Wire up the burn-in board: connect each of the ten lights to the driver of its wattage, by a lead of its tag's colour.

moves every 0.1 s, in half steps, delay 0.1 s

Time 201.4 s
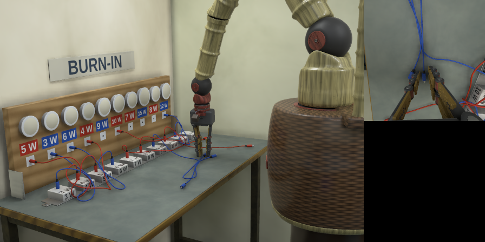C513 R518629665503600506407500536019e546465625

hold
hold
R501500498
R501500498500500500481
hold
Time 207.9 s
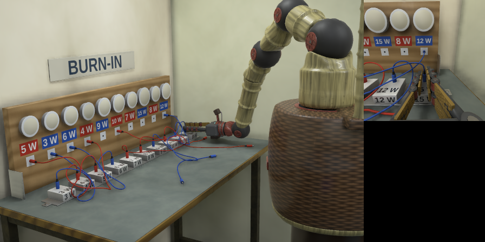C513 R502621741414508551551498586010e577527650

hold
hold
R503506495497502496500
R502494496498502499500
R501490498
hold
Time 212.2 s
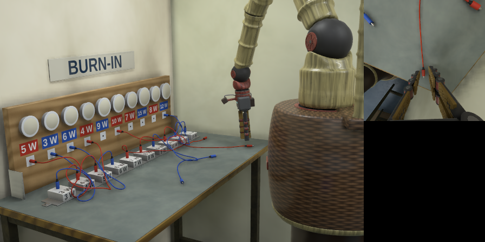C513 R566621698509600500502500600026e577463644

hold
hold
hold
hold
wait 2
R502510496500500500493
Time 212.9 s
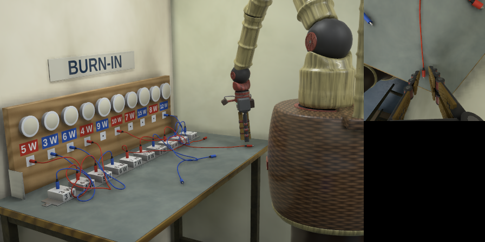C513 R566621698510600500502500600026e577464644

R501524498
R499532497
R499526502
R501518498
R502508496
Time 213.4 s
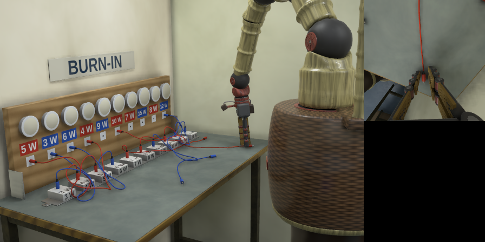C513 R566629698510600499502501600019e576469646

hold
hold
R501500498
R501502498500500500481
hold
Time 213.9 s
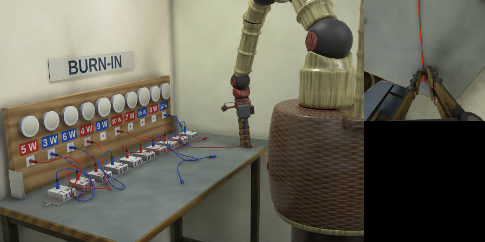C513 R566629698510600500502500600019e576469646

hold
hold
hold
hold
hold
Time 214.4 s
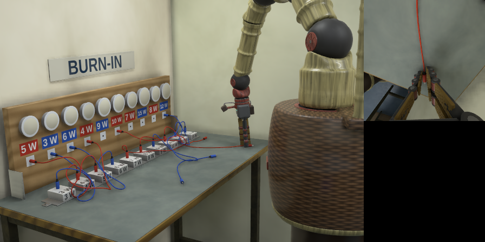C513 R566629698510600500502499600011e576469646

hold
hold
hold
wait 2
R502484496
R502464496500498500500
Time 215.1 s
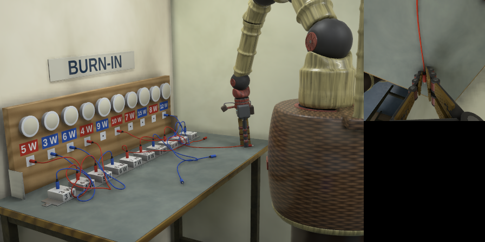C513 R566629698510600500502499600010e576469646

R497428501503492499500
R490404501504480497500
R474390506506456494500
R456392510508432490500
R439410515508416486500
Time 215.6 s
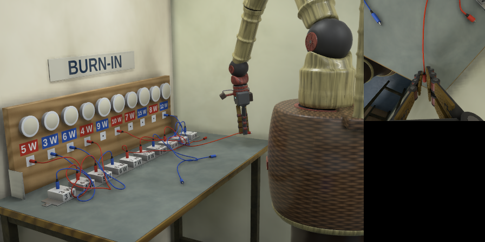C513 R562609699511599506480496598010e575452636

R429432518508410481500
R422454521508408477500
R417464523507410474500
R413476521507414470500
R411482522508416465500
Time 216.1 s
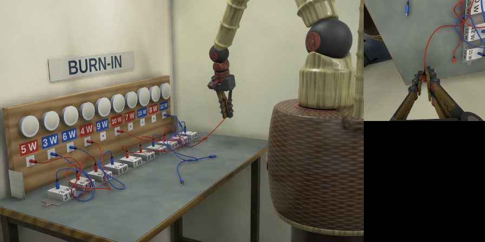C513 R545596704517596522420500560010e566448629

R408486523509416462500
R407488524510418457500
R408490523513422452500
R406490522515426447500
R406492522519430444500
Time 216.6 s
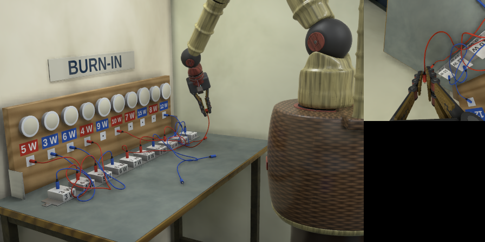C513 R519593711527584547408537487010e545458624

R403494522522434439500
R402500524527440435500
R401508528532446433500
R400526532534458439500
R401542535531468448500
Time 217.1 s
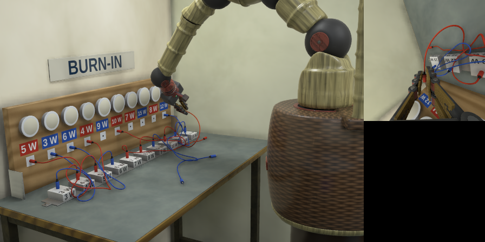C513 R493594719533554578458582461010e524483620

R417556535523480467500
R436558533513488484500
R455542528
R465520522502498501500
R479504514
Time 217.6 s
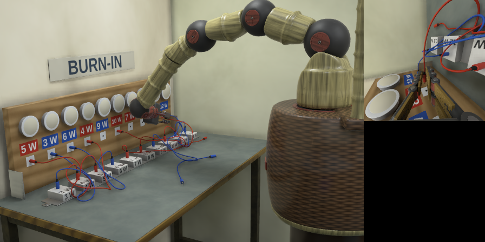C513 R474607727532535588482593469010e516512620

R492500507
Re507536495
hold
hold
hold
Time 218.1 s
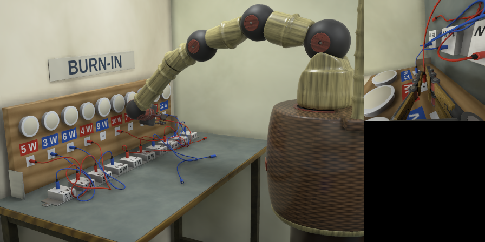C513 R471608729532536588482593469010e517516620

hold
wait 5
R502494496
hold
hold
R500492500501498498500
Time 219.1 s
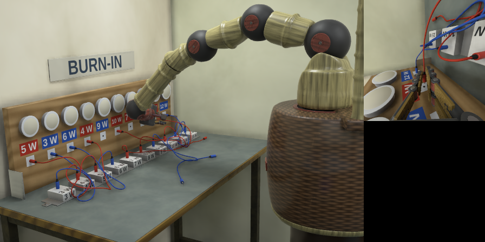C513 R471607729532536588481593469010e517516620

R498492504
R494492506
R492494507501500498500
R490492506
R492494502
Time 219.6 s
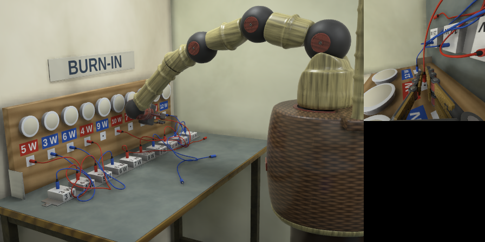C513 R469607731532535588483594469010e517519620

R490492501500498500500
R490492501
R485490503501496503500
R477488504
R477486504
